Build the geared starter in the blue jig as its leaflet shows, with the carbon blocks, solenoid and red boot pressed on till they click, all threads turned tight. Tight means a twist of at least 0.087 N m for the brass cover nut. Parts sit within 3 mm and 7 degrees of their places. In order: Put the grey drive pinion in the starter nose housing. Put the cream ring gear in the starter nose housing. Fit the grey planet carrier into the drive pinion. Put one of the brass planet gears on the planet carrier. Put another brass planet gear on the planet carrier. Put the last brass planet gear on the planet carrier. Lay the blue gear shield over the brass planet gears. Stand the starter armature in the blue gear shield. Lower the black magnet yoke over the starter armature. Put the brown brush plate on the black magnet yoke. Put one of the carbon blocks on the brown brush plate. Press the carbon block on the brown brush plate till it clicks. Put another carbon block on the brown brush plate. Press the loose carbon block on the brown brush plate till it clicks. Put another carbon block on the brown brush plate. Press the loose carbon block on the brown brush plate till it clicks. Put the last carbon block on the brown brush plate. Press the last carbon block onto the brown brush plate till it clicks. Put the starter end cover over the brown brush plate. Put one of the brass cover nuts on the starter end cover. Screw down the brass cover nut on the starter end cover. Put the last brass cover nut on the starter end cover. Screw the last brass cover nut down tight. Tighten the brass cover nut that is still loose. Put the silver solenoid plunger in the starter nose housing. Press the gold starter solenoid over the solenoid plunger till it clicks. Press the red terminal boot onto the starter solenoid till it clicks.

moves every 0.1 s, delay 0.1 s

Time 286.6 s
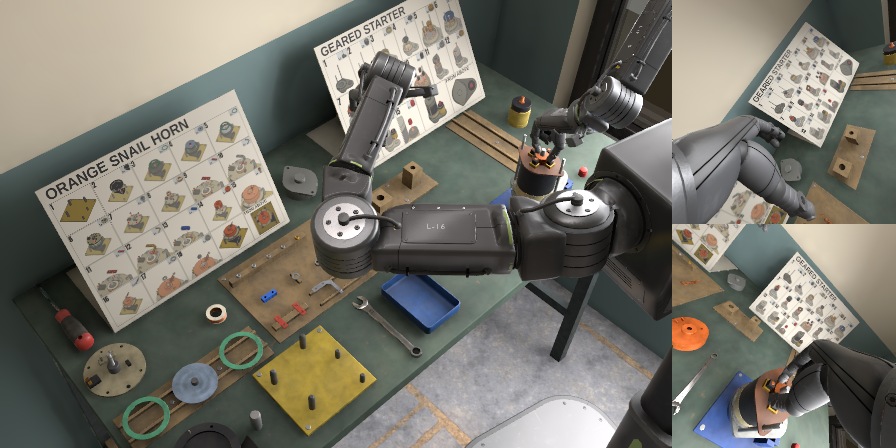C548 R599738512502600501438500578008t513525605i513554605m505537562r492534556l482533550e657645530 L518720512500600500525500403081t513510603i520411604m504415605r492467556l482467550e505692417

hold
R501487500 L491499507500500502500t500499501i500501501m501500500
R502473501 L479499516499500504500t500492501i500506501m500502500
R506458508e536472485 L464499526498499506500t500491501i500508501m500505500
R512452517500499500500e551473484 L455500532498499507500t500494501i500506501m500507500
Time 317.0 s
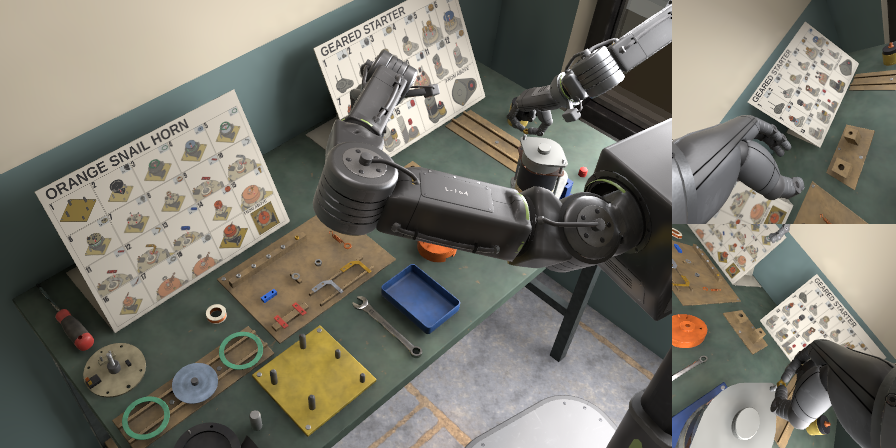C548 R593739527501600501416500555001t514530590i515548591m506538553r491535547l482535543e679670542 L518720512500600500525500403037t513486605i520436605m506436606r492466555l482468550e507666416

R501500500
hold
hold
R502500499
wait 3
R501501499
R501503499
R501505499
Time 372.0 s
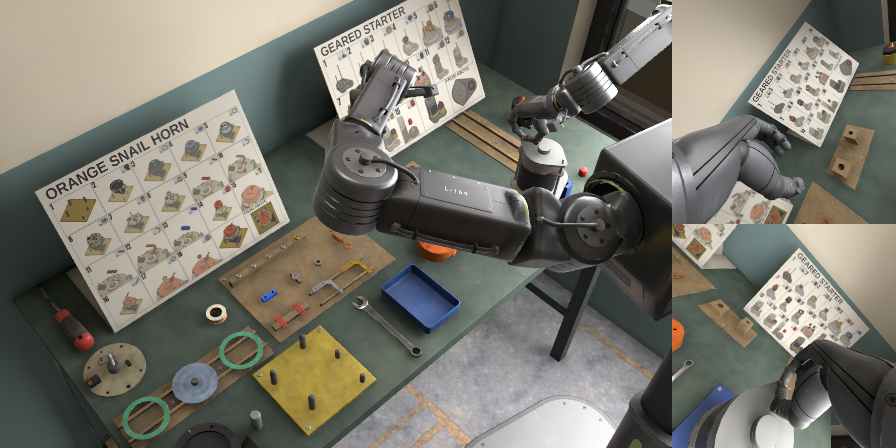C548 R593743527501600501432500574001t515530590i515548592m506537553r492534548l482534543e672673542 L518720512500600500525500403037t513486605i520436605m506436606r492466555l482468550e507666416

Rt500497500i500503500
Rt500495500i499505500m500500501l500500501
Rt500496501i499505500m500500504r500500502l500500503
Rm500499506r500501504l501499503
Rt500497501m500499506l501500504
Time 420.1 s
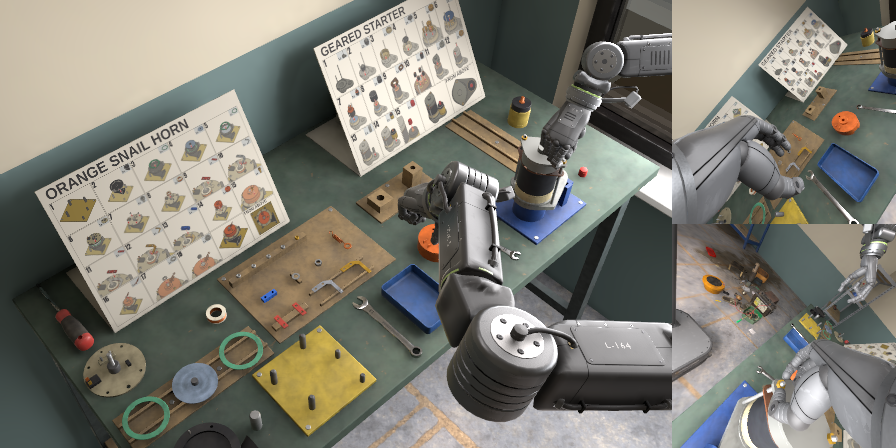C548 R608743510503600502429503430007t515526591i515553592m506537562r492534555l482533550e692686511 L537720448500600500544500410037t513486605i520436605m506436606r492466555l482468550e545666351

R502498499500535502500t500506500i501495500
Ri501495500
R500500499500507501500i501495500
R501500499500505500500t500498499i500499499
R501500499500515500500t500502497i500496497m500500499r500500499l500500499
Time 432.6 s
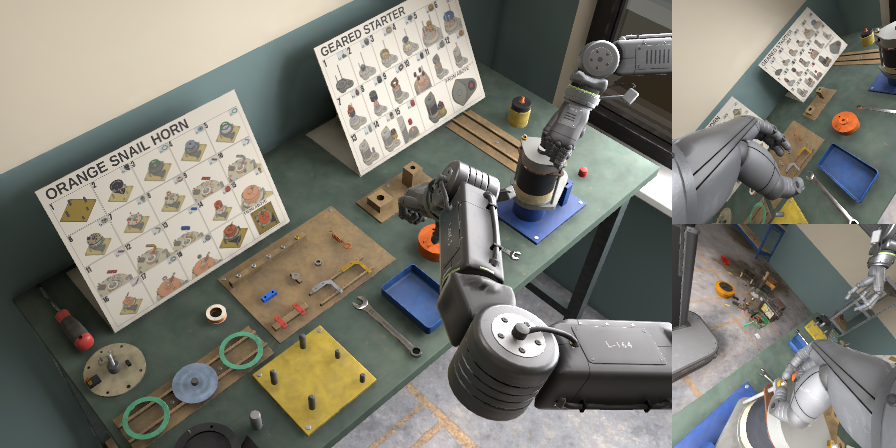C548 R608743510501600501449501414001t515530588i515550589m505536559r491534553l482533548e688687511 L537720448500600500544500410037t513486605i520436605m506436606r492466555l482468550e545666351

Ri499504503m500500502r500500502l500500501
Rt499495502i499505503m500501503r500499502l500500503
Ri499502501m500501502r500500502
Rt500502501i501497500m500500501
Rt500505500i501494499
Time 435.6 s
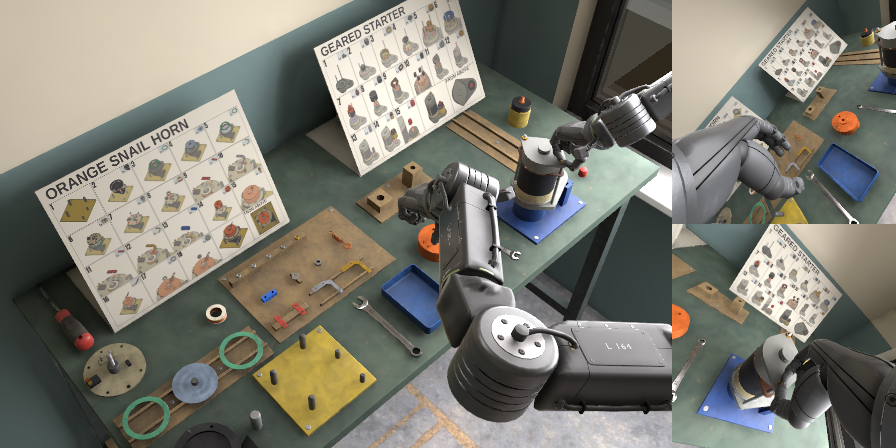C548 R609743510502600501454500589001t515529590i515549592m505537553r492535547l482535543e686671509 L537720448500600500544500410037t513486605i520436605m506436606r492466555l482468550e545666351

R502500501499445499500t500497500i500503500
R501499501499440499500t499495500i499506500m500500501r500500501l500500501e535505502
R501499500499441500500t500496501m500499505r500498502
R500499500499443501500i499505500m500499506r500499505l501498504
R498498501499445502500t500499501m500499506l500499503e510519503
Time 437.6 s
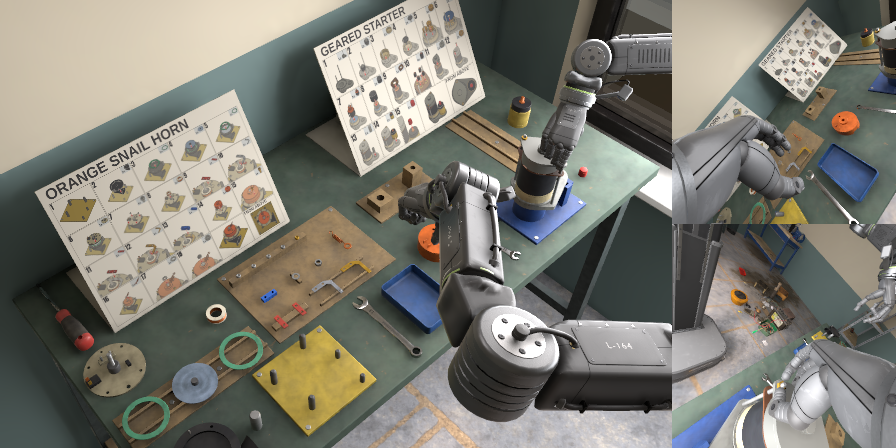C548 R608743509502600501452501412003t515528591i515550592m505536562r492533556l482533550e686687511 L537720448500600500544500410037t513486605i520436605m506436606r492466555l482468550e545666351

R502499499501506500500t500498500i500495500
R502499499501516500500t500500499i500498499
R502500499501529500500t501504497i501495496m500500498r500500498l500500498
R502500500501539501500t501509495i502492494m500500497e530490501
R503500500500544502500r500500497l501500498
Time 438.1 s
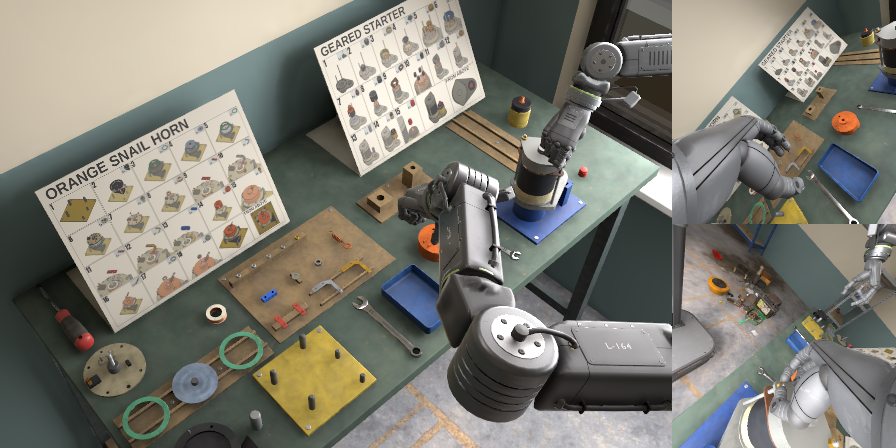C548 R608743509503600502428503431000t515529590i516548591m506537561r492533554l482533549e693685512 L537720448500600500544500410037t513486605i520436605m506436606r492466555l482468550e545666351

R503499500500545502500t501509496i501490495m500500497l501500498
R502500500500546501500m500500497r500500498
R502500500501546501500r500500498l500500498e511473497
R502500500501546501500i502489494m500500497r500500498l500500498
R502500499501545502500r500500498
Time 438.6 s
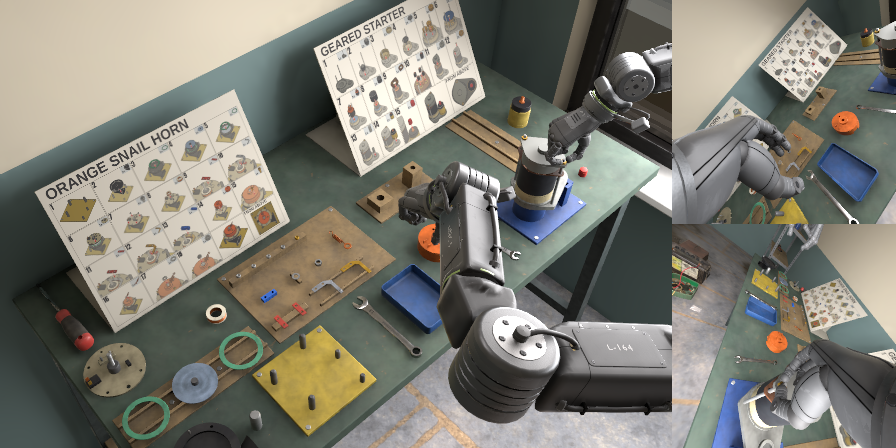C548 R609743510503600502401503484000t515530590i515548592m506537557r492533552l483533547e701678511 L537720447500600500544500410037t513486605i520436605m506436606r492466555l482468550e545666351

R502500499500545502500
R502500499501546502500m500500498r500500498l500500498e490493499
R502500499501546502500
R502500499502546502500
R501500499502546502500m500501499r499501499l500501499
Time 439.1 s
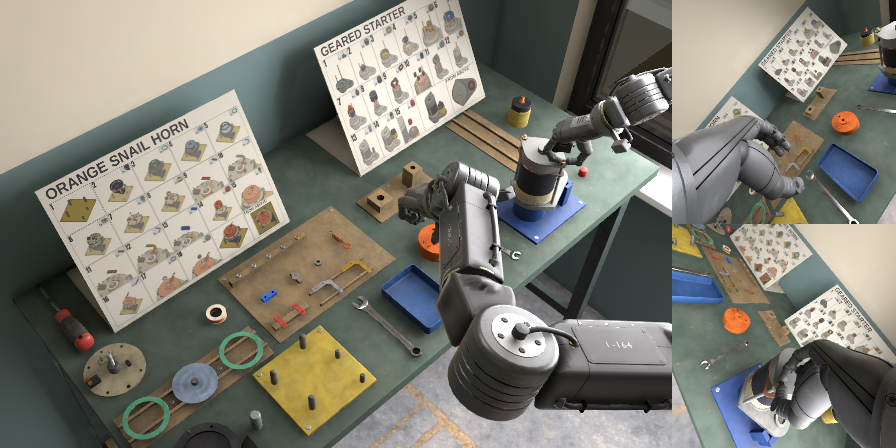C548 R609743510502600501416501554000t515530590i517548592m506537554r492533549l482533544e698672510 L537720448500600500544500410037t513486605i520436605m506436606r492466555l482468550e545666351

R501500499502546501500e467501499
R501500499501545501500e462495496
R502500499501533501500e469491495
R502500499501519500500t501507497i500491494r500501499
Rt501503499i500497498
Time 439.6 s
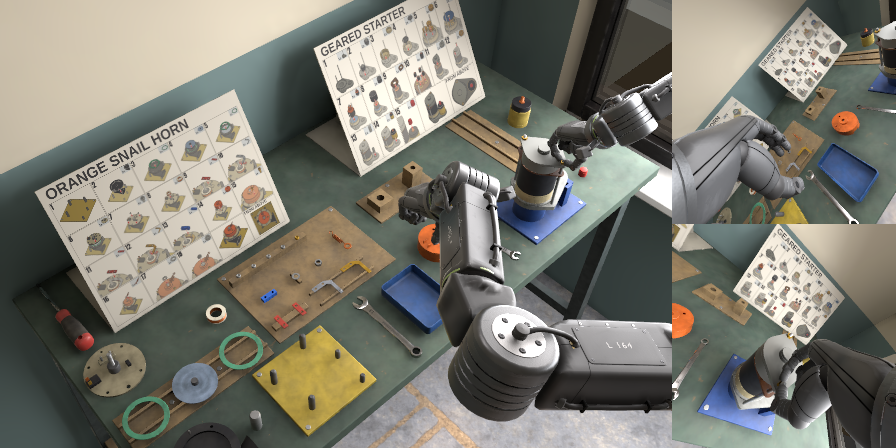C548 R609743510501600501457499590000t515530590i517548592m506538553r491534548l482534543e686671509 L537720448500600500544500410037t513486605i520436605m506436606r492466555l482468550e545666352

R502500500500500500500t500499500i500501500r500499500
R502500500500481500500r500499501e513497501
R502500501499461499500t500497500i501502500
R502500501499446499500t500497500i500503500
R502499501499441499500t500495500i500506500m500500501l500500501
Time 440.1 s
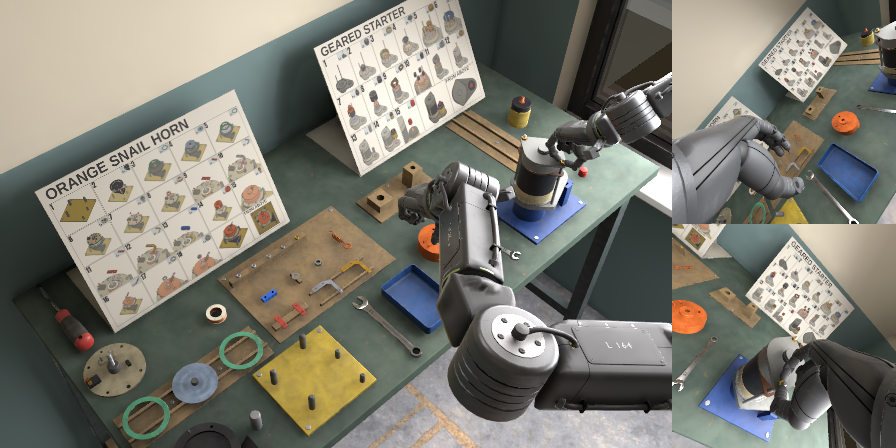C548 R609744510503600501436501577003t515528590i517550592m506538553r492534548l482534543e689670509 L537720448500600500544500410037t513486605i520436605m506436606r492466555l482468550e545666351

R501499500499441500500t500497501i499506500m500499504r500500502l500499503e528505501
R500499500499443500500i498506500m500500505r500501504l500499502
R498499501499445501500t500499501i497504500m500500505r500500504l500499505e511519503
R497498501499446502500m500500505r500499503e507534505
R498499501498445501500i498501500m500499504r500499503
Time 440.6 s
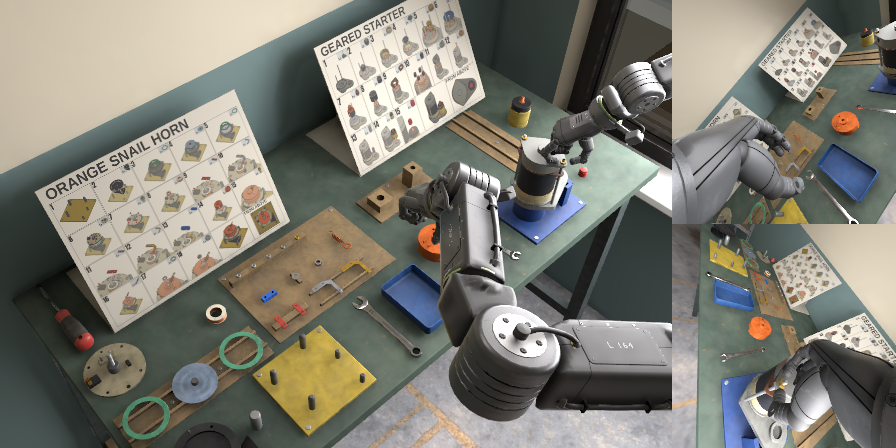C548 R609744510504600502400504496010t515525591i515557591m506537559r492534553l482533548e701675511 L537720448500600500544500410037t513486605i520436605m506436606r492466555l482468550e545666351

R500499500498442501500i498500500r500500502
R500499498497439500500t500501500i500497500m500500502r500501502l501500501
R500499496497437500500t500503499i500498499m500500501
R500499496497445500500t500506498i501495498m500500498r500501499l501500499
R500498496498464501500t501509496i502492497r500500497l500500498
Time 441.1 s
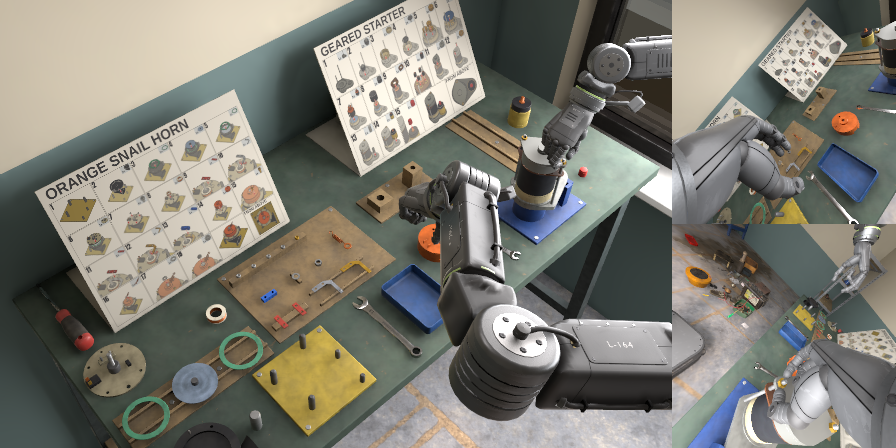C548 R608744510502600502439503421006t515527590i515555590m506536562r492534555l482533550e691688511 L537720448500600500544500410037t513486605i520436605m506436606r492466555l482468550e545666351

Rt501509496i502492497m500500497l500500498e483501499
Rt499495502i499502502m500500502r500500502l500500501
Rt500496501i499504503r500500502
Rt499495502i498504503
R501500499500500500500t500498501r500500501l500500501
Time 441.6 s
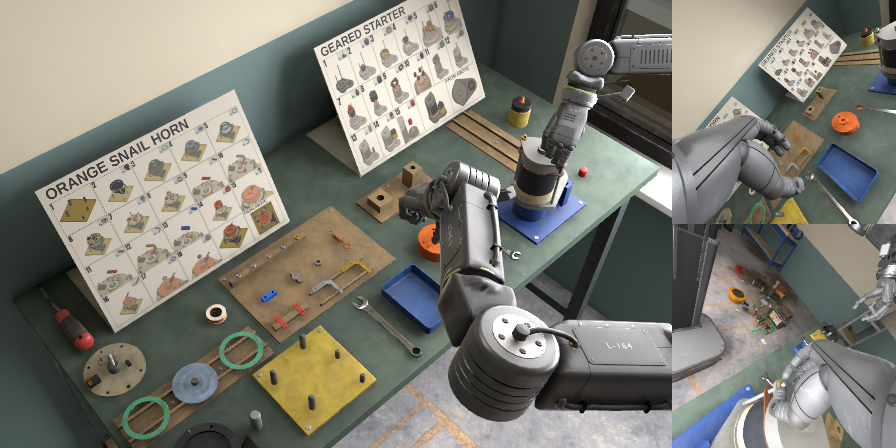C548 R608743509501600501451502413006t515526590i515553592m506536562r492534555l482533550e687688511 L537720448500600500544500410037t513486605i520436605m506436606r492466555l482468550e545666351

R501500500497500501500
R501500500494501503500
hold
R502499500497501502500
hold
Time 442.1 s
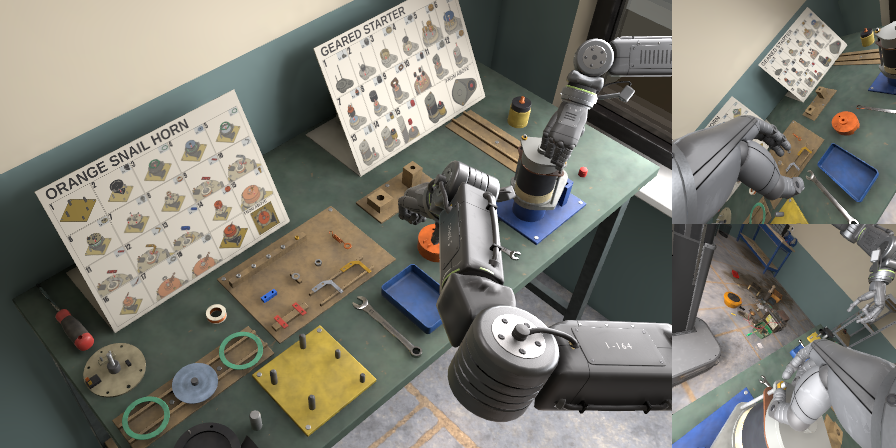C548 R608743509499600496450496413007t515526591i515554592m506536562r492534555l482533550e688689511 L537720448500600500544500410037t513486605i520436605m506436606r492466555l482468550e545666351

hold
R501500499
hold
hold
hold
R501500498
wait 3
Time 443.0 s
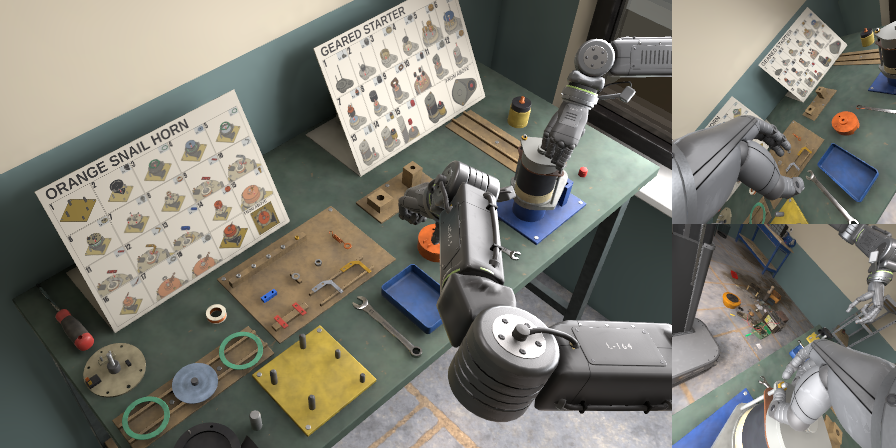C548 R608744509499600496450496413007t515526591i515554592m506536562r492534555l482533550e688690511 L537720448500600500544500410037t513486605i520436605m506436606r492466555l482468550e545666351

Rt500505500i501495500
Rt500506500i501494500
hold
Rt500498500i501494500
Rt500500498i500497498
Rt501511493i502488492m500500498r500500498l500500498
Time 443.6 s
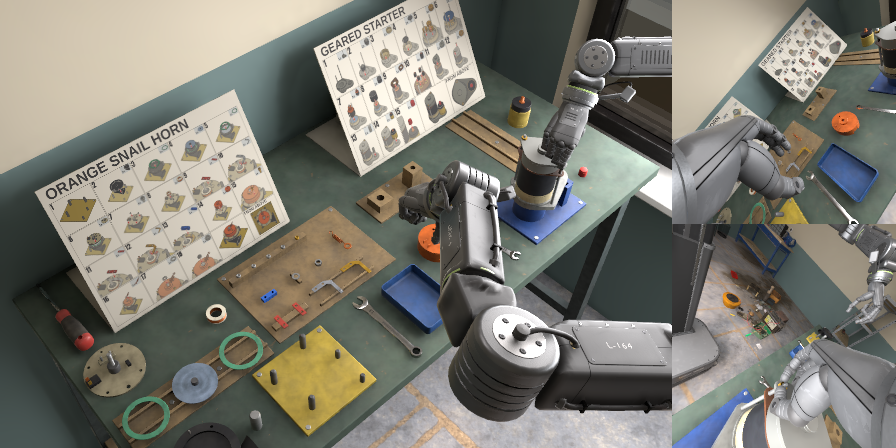C548 R609743509498600496450495413001t514528591i516548593m506536562r492534555l482533550e688690511 L537720448500600500544500410037t513486605i520436605m506436606r492466555l482468550e545666351

Rt503519488i504483486m500500497
Rt502515492i503487491r500500497l501500498
R501499499500504501500t502513494i501488493m500500497l501501498
R501499500500515501500t502514493m500500497r500500498
R501500500500525501500i503487492r500500498l500500498
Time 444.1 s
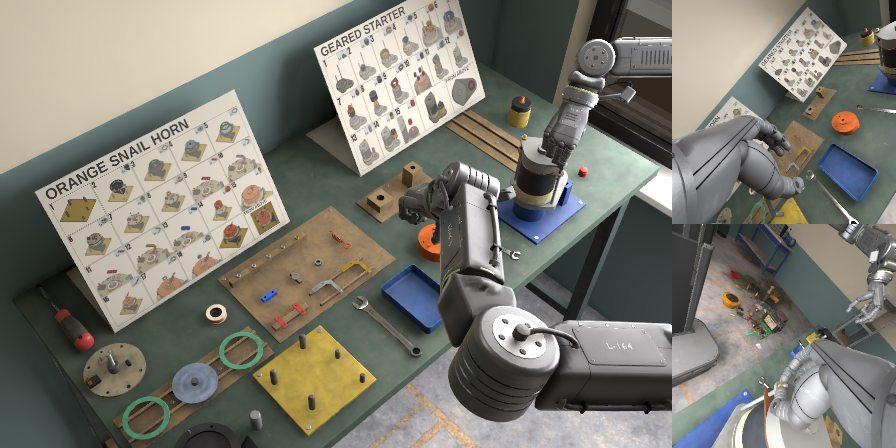C548 R608743509498600496448495415000t514528590i516547592m506536559r492534552l483533547e690690511 L537720448500600500544500410037t513486605i520436605m506436606r492466555l482468550e545666351

R501500500500532501500t502516491i502486490m500500497r500500498l500500498
R501500500500534501500t503518489i503484488r500500498e527490501
R501500500500535501500t504521487i504481486m500500497r500500498l500500498
R501500500501535500500t505523484i505480483r500500498
R502500500501535500500t505525482i505478481m500501498r500501498l500501498
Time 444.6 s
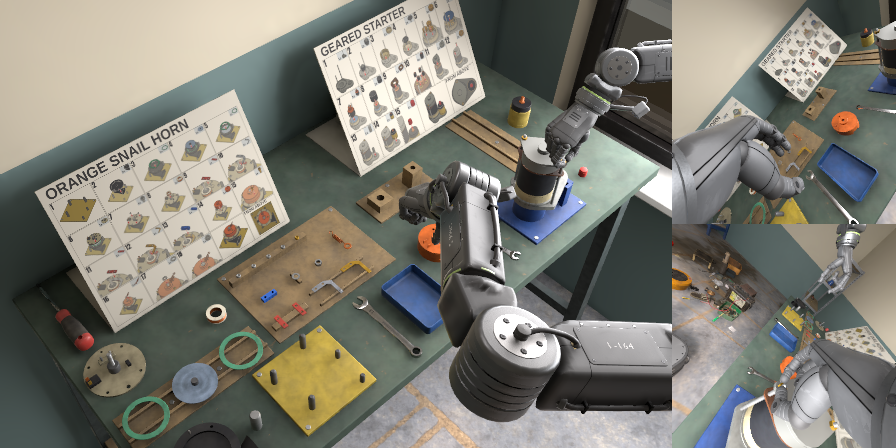C548 R608743509496600498418495443000t514529590i516547592m506536555r492534550l482533545e699687512 L537720447500600500544500410037t513486605i520436605m506436606r492466555l482468550e545666352

R502500500501535501500t505525481i506477479
R502500500500535501500e509476497
R502501500500535502500m500501499r499501499l500501499
R503501500500535501500
R502500500500531501500
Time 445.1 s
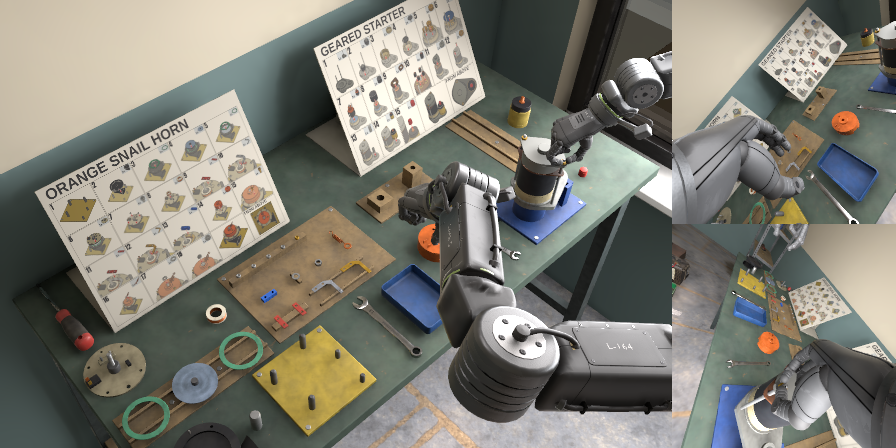C548 R608743509495600502400495497000t514529591i516547592m506538553r492535548l482535543e704676510 L537720447500600500544500410037t513486605i520436605m506436606r492466555l482468550e545667351

R502500500500520501500
hold
hold
hold
hold
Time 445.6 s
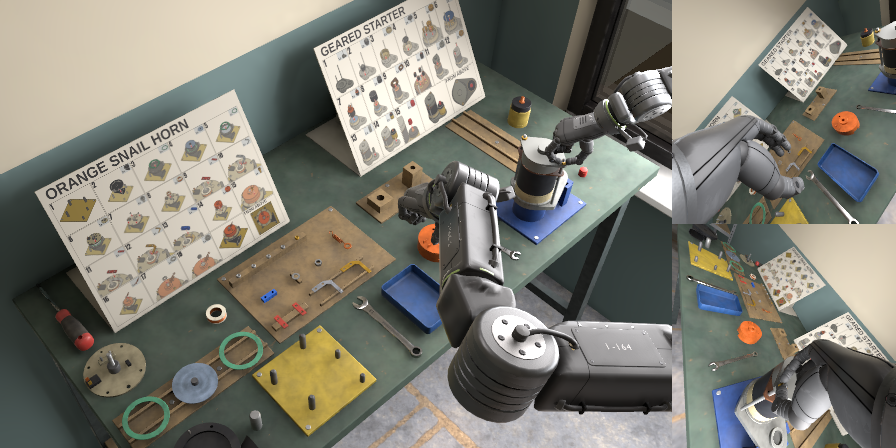C548 R608743509495600503402494519001t514530591i516547592m506538552r491535547l482535543e704676510 L537720448500600500544500410037t513486605i520436605m506436606r492466555l482468550e545667351

R502500500501513500500
R503500500501525500500
R502500500501535501500
R502500500501536501500
R502500500501526501500
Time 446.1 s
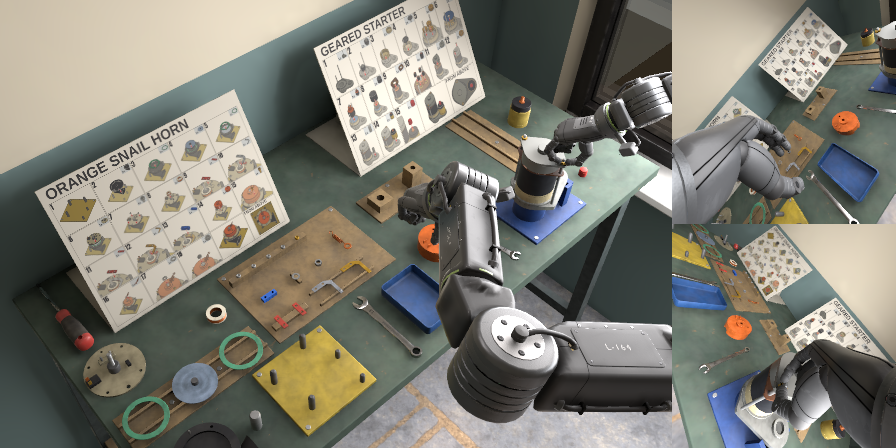C548 R608743509496600505411494546000t514530591i516548592m506538552r491535547l482535543e702678511 L536720448500600500544500410037t513486605i520436605m506436606r492466555l482468550e545667351

hold
hold
hold
hold
R503500500500513500500
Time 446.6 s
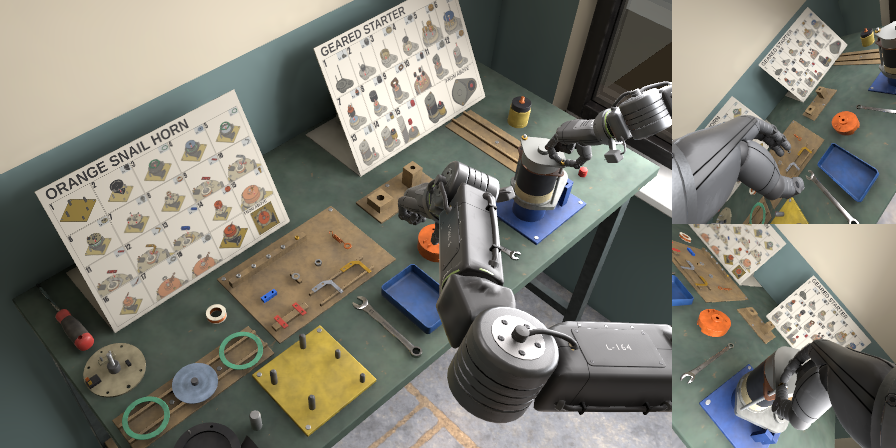C548 R608743509496600506420493560000t514530591i516548593m506538552r491535547l482535543e700679511 L537720448500600500544500410037t513486605i520436605m506436606r492466555l482468550e545667351

R503500500500526500500e478499500
R503500499501535500500e468493499
R503500499501535500500e462485496
R503500499501526500500
R503500499501514500500
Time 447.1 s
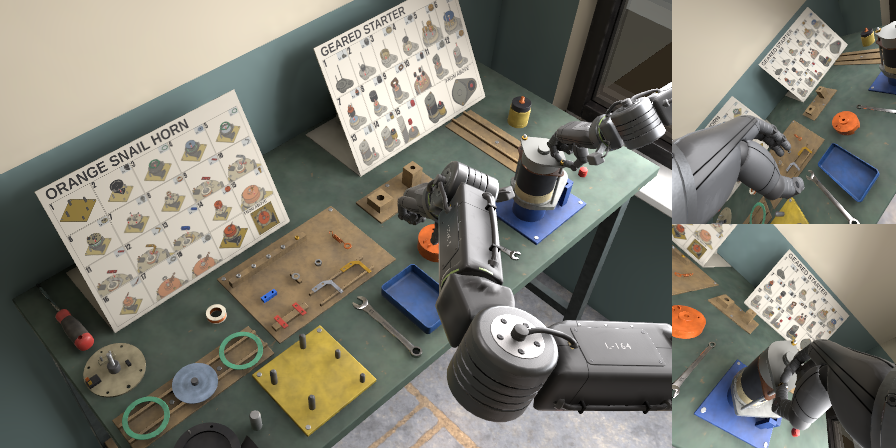C548 R608743509498600507444493583000t514530591i516548593m506538552r491535547l482535543e691677511 L536720448500600500544500410037t513486605i520436605m506436606r492466555l482468550e545666351

hold
hold
hold
hold
Rt503514492i503486491e497496499
R503500499500497500500t501500500i500499500
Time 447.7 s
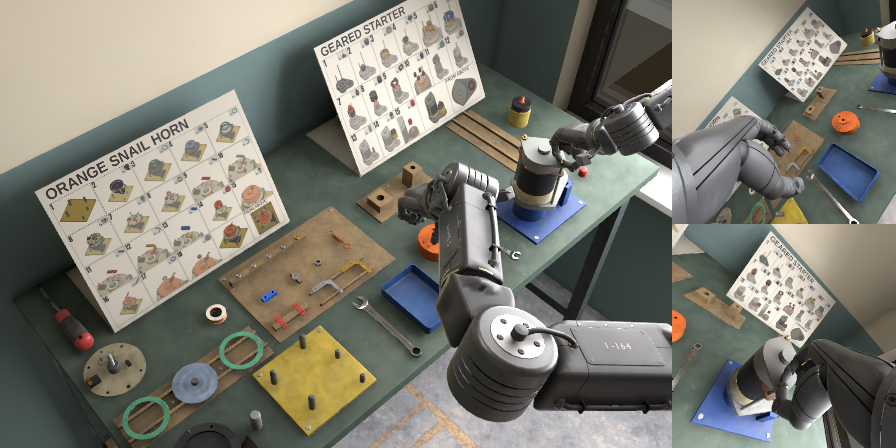C548 R608743509498600508455492589000t514530591i516548593m506538552r491535547l482535543e687675510 L537720448500600500544500410037t513486605i520436605m506436606r492466555l482468550e545666351

R503501499500480499500t500499500i500501500e516493501
R503501499499460499500t500498500i500502500
R503501500499446499500t500497500i500502500e542496501
R503500500499440499500t500496500i500503500
R502500500499443499500t500495500i499507500m500499504r500499503l500499503e529501499
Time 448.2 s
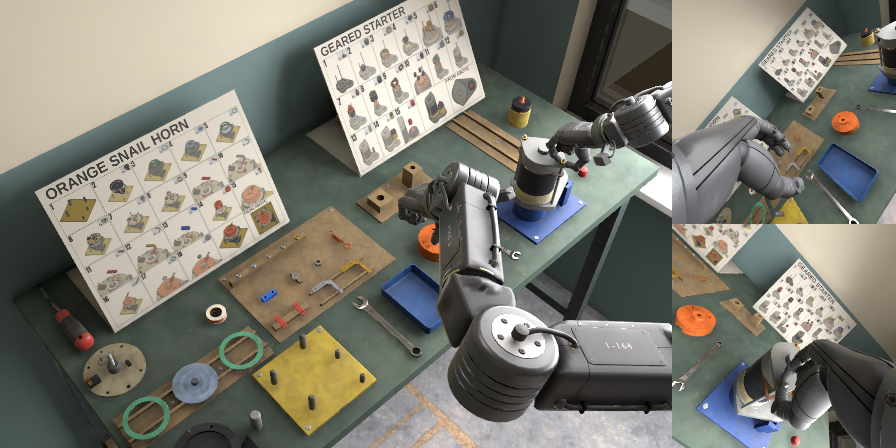C548 R609744509497600506427493568003t514528591i515550592m506538552r491535547l482535543e695673510 L537720448500600500544500410037t513486605i520436605m506436606r492466555l482468550e545666351

R501500499499448500500i499506499m500498506
R499500500499453500500t501498500m500499507r501498504l501498505e507503500
R498499501500456501500m500500506r500500505l500500503e503520503
R498498502499456501500r500500504
R500498501498453501500l500500501
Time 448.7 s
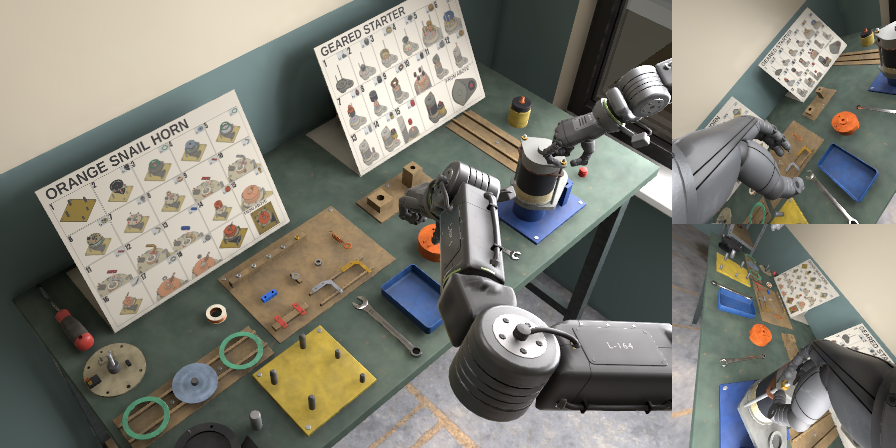C548 R609744509496600502400496492010t514524590i514557591m506537560r492534553l482534547e703677511 L537720448500600500544500410037t513486605i520436605m506436606r492466555l482468550e545666351

R501498500498447501500i500500501m500500501r500500502l500500501
R500498498498441501500t500502500i500497500l501499502
R499499497498438501500t500506498i501495498
R499499497498447500500t502515493i503486493m500500498r500500498l501500499
R499499497498466500500t500500499i500499500m500500501r500500501l500500501
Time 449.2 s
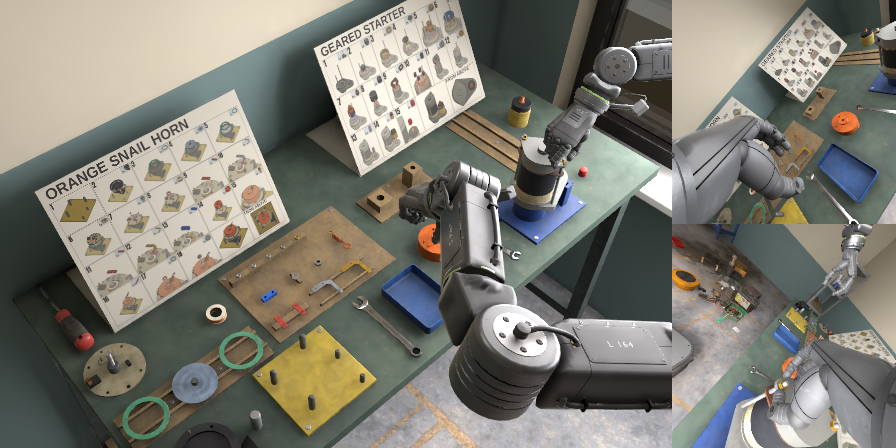C548 R609744509497600497436496423008t515525590i515554590m506537562r492534555l482533550e691689511 L537720448500600500544500410037t513486605i520436605m506436606r492466555l482468550e545666352

Rt500509496i501493498m500500499r500500499l500500499
R500499498t498496502i498506504m500500502r500500501l500500501
Rl500500501
Rt498496503
Rt499498502
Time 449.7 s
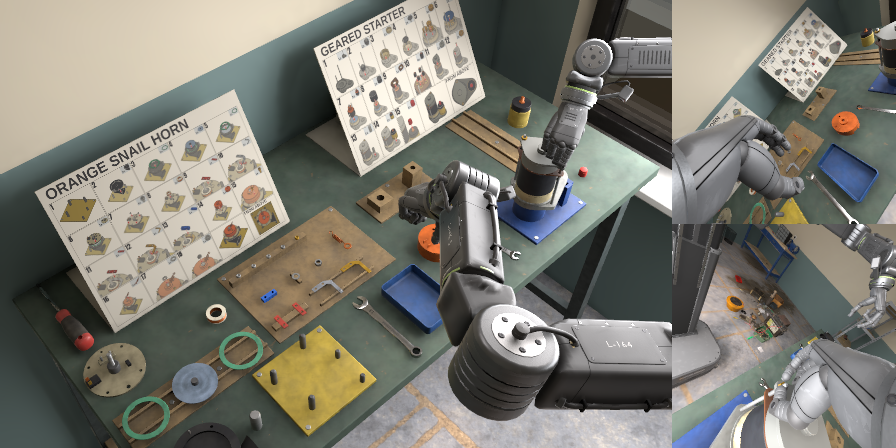C548 R608744509498600495454494411004t515527590i515551591m506537562r492534555l482533549e687690511 L537720448500600500544500410037t513486605i520436605m506436606r492466555l482468550e545666351

Rt500499500
hold
R501500501
hold
hold
hold
